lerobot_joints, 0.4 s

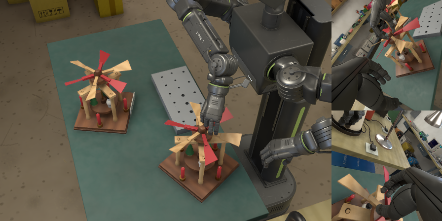R joints 125 -10 -99 97 90 -51 62, 347 242 247, -1 0 -100, 61 79 0, 22, tips 12 22 104, 20 56 106, 5 57 105, -8 33 55, -18 33 50. L joints 72 137 -60 128 136 -67 -44, 236 423 262, 0 0 -100, -82 58 0, 36, tips 12 -15 104, 18 -63 105, 3 -64 105, -10 -64 102, -23 -66 92. Torso joints 663. Base. Camera 739 935 1233, -21 -62 -75, -94 33 -1
{"right_j1.pos": 125.0, "right_j2.pos": -9.7, "right_j3.pos": -98.6, "right_j4.pos": 96.6, "right_j5.pos": 90.4, "right_j6.pos": -50.9, "right_j7.pos": 62.4, "right_grip.pos": 27, "right_thumb_x.pos": 12.3, "right_thumb_y.pos": 22.1, "right_thumb_z.pos": 104.4, "right_index_x.pos": 19.7, "right_index_y.pos": 56.5, "right_index_z.pos": 105.6, "right_middle_x.pos": 5.2, "right_middle_y.pos": 56.6, "right_middle_z.pos": 105.4, "right_ring_x.pos": -8.2, "right_ring_y.pos": 33.5, "right_ring_z.pos": 55.4, "right_little_x.pos": -18.3, "right_little_y.pos": 32.5, "right_little_z.pos": 50.2, "left_j1.pos": 72.1, "left_j2.pos": 137.2, "left_j3.pos": -59.6, "left_j4.pos": 128.2, "left_j5.pos": 136.0, "left_j6.pos": -67.4, "left_j7.pos": -43.6, "left_grip.pos": 44, "left_thumb_x.pos": 12.2, "left_thumb_y.pos": -15.1, "left_thumb_z.pos": 104.4, "left_index_x.pos": 17.6, "left_index_y.pos": -63.2, "left_index_z.pos": 105.2, "left_middle_x.pos": 3.5, "left_middle_y.pos": -63.9, "left_middle_z.pos": 104.8, "left_ring_x.pos": -10.4, "left_ring_y.pos": -64.1, "left_ring_z.pos": 102.2, "left_little_x.pos": -23.3, "left_little_y.pos": -65.8, "left_little_z.pos": 91.5, "t1.pos": 663.2, "forward.pos": 0.0, "left.pos": 0.0, "turn_left.pos": 0.0}

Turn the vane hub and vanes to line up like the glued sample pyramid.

{"right_j1.pos": 123.0, "right_j2.pos": -9.8, "right_j3.pos": -98.7, "right_j4.pos": 97.5, "right_j5.pos": 87.2, "right_j6.pos": -51.6, "right_j7.pos": 64.1, "right_grip.pos": 26, "right_thumb_x.pos": 12.3, "right_thumb_y.pos": 23.5, "right_thumb_z.pos": 104.4, "right_index_x.pos": 19.8, "right_index_y.pos": 54.4, "right_index_z.pos": 105.6, "right_middle_x.pos": 5.2, "right_middle_y.pos": 55.2, "right_middle_z.pos": 105.4, "right_ring_x.pos": -9.0, "right_ring_y.pos": 33.5, "right_ring_z.pos": 55.4, "right_little_x.pos": -17.5, "right_little_y.pos": 32.6, "right_little_z.pos": 50.1, "left_j1.pos": 72.1, "left_j2.pos": 137.2, "left_j3.pos": -59.7, "left_j4.pos": 128.2, "left_j5.pos": 135.9, "left_j6.pos": -67.3, "left_j7.pos": -43.6, "left_grip.pos": 45, "left_thumb_x.pos": 12.0, "left_thumb_y.pos": -14.9, "left_thumb_z.pos": 104.4, "left_index_x.pos": 17.6, "left_index_y.pos": -62.9, "left_index_z.pos": 105.3, "left_middle_x.pos": 3.5, "left_middle_y.pos": -63.8, "left_middle_z.pos": 104.8, "left_ring_x.pos": -10.5, "left_ring_y.pos": -64.8, "left_ring_z.pos": 102.2, "left_little_x.pos": -23.3, "left_little_y.pos": -65.8, "left_little_z.pos": 91.5, "t1.pos": 663.6, "forward.pos": 0.0, "left.pos": 0.0, "turn_left.pos": 0.0}
